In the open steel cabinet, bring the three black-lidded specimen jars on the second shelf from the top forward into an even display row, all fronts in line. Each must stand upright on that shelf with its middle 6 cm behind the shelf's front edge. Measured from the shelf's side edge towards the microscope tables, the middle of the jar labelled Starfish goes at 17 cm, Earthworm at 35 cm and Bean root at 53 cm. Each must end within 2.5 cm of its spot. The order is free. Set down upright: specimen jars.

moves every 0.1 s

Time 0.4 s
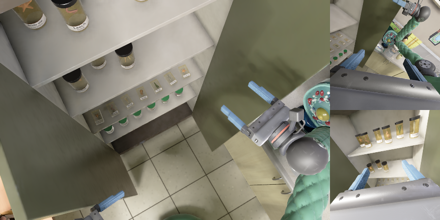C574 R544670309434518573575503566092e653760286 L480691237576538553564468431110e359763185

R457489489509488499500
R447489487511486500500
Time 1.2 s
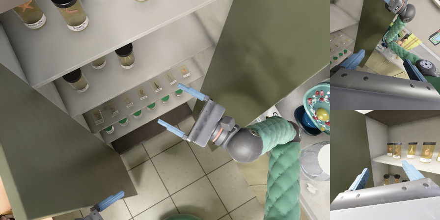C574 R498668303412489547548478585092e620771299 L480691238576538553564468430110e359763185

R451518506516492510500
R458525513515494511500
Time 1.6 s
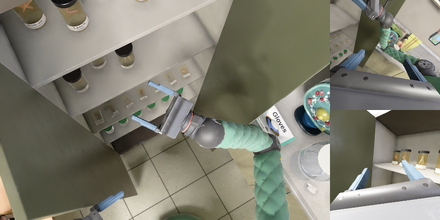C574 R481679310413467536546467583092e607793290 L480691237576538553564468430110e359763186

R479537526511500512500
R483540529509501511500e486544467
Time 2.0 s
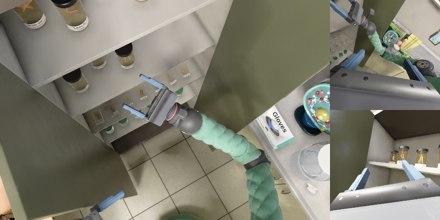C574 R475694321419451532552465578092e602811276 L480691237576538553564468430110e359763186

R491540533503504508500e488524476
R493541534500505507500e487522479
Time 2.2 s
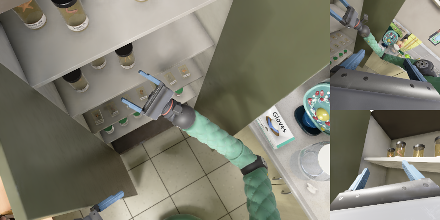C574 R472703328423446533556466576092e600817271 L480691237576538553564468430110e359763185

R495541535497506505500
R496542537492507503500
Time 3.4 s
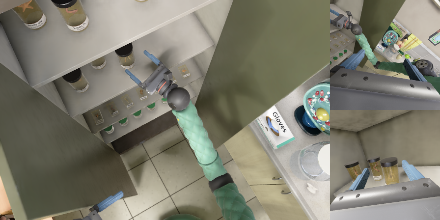C574 R472743369425493566567497575092e565831254 L480691237576538553564468430110e359763185

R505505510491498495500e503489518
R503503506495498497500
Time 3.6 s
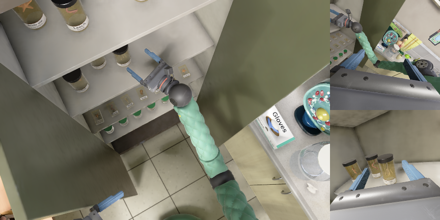C574 R472744371424499565565500576092e566830257 L480691237576538553564468430110e359763185

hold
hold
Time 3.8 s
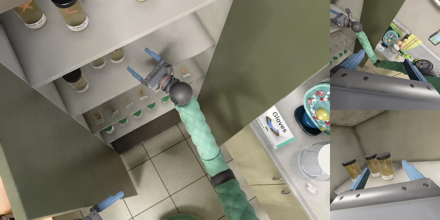C574 R473744371424500565565500576092e567829258 L480691237576538553564468430110e359763185

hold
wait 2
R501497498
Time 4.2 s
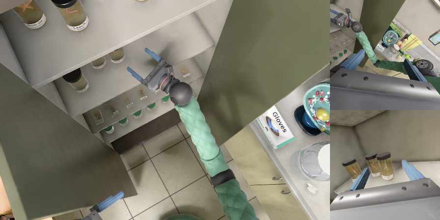C574 R473744371424500565565500576092e567829258 L480691237576538553564468430110e359763186

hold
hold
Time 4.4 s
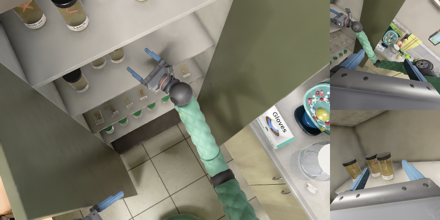C574 R473744371424500565565500576092e567829258 L480691237576538553564468430110e359763186

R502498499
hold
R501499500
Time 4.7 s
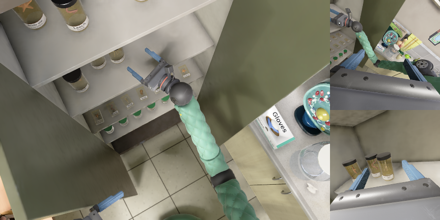C574 R473744371424500565565500576092e567829258 L480691237576538553564468430110e359763186

R495501505499499500500
R489502511499496500500
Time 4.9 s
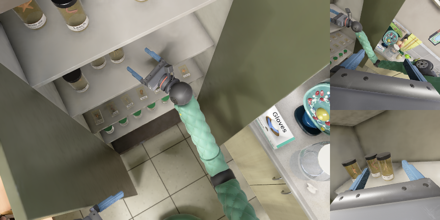C574 R472744372424500565565500576092e567828259 L480691237576538553564468430110e359763186

R482504516500491500500
R477506520500486500500
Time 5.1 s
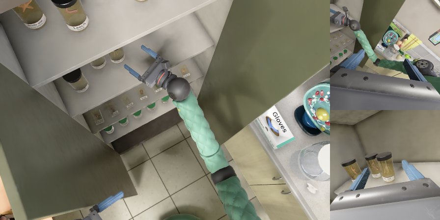C574 R468745375420500560560500580092e569825263 L480691237576538553564468430110e359763186

R473507521500483500500
R471506522500482500500e503468537
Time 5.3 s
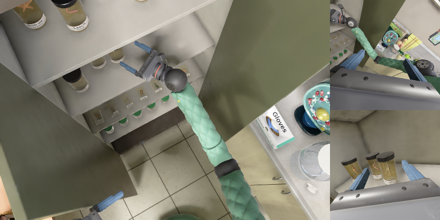C574 R463747379415500553553500585092e572820270 L480691237576538553564468430110e359763185

R470506521500487500500
R469505520500493500500
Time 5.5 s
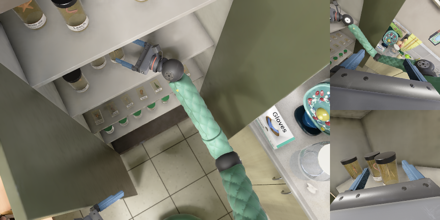C574 R456749385409500541541500591092e571814276 L480691238576538553564468431110e359763186

R470505516
R476502511
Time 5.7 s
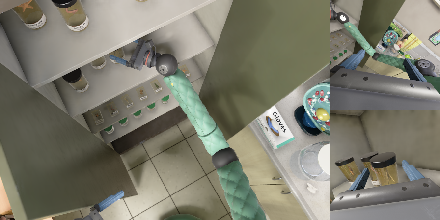C574 R449750389408500539539500592092e567811279 L480691238576538553564468430110e359763186

R483501507
R489500504 L502498498
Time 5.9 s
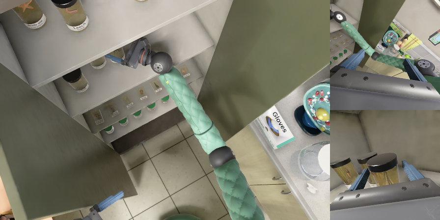C574 R445751391408500538538500592092e563810280 L480691237576538553564468430110e359763186

R496499502
hold
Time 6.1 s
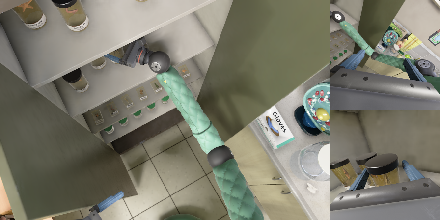C574 R443751392408500539539500592092e562809280 L480691237576538553564468430110e359763186

hold
R501499499500500500463
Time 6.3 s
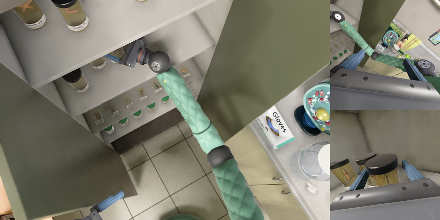C574 R444751392408500539539500592092e562809281 L480691237576538553564468430110e359763186

hold
hold
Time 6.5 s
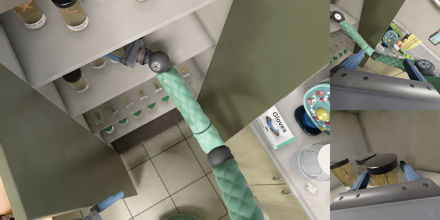C574 R443751392408500539539500592071e562809281 L480691237576538553564468430110e359763186

hold
hold
R501494499
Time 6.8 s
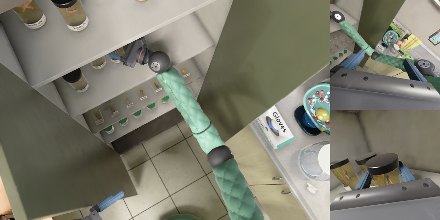C574 R443751392408500539539500592068e562809281 L480691237576538553564468430110e359763186

R501490499
R502486499
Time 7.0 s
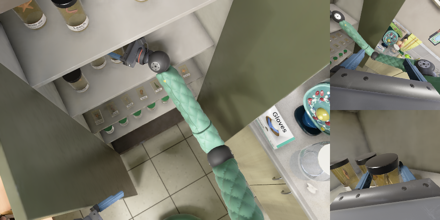C574 R443751392408501539539500592068e562809281 L480691238576538553564468430110e359763186

R502483498
R501486497
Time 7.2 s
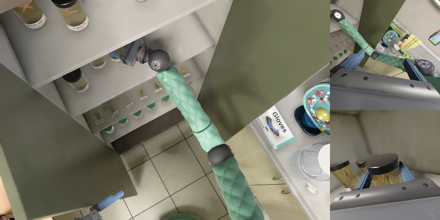C574 R444749392408501539539500592068e562808282 L480691238576538553564468430110e359762186

R501489497
hold
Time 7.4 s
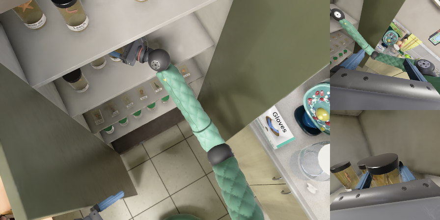C574 R444747392408501539539500592068e562807282 L480691237576538553564468430110e359762186

hold
R509497500500501501500e496500500
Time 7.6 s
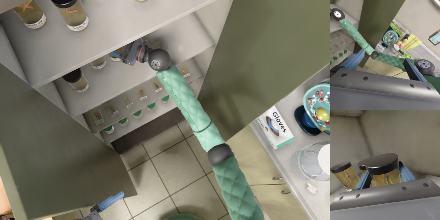C574 R444747392408501539539500592068e562807282 L480691237576538553564468430110e359762186

R519497501e503502499
R533497502500504500500e513504497
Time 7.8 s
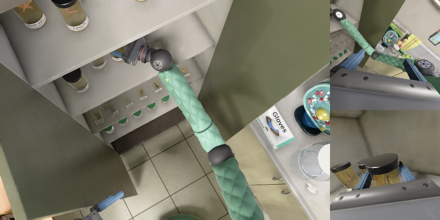C574 R446747392408500539539501592068e564808281 L480691237576538553564468430110e359762186

R545496504501508500500e520507495
R554496506501512501500e522512491
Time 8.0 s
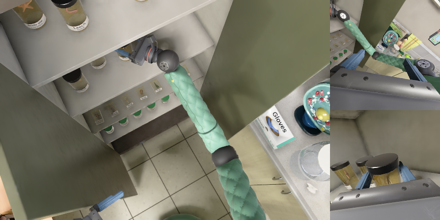C574 R453747393410501543543500590068e569810280 L480691237576538553564468430110e359762186

R558496507500515501500e519514487
R558497507500517501500e512516484
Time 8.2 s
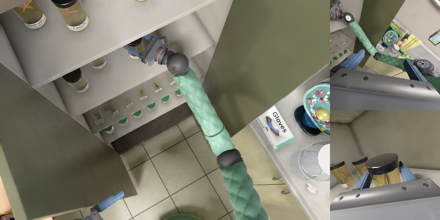C574 R468747395416501554554500584068e574814277 L480691237576538553564468430110e359762186

R557498508500518500500e505516482
R557500508500517500500e503516482
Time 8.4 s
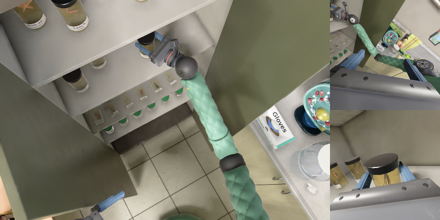C574 R480747397423501564564500577068e577818273 L481691237576538553564468430110e359763186

R556500507500516501500 L499499498
R550502505501511501500
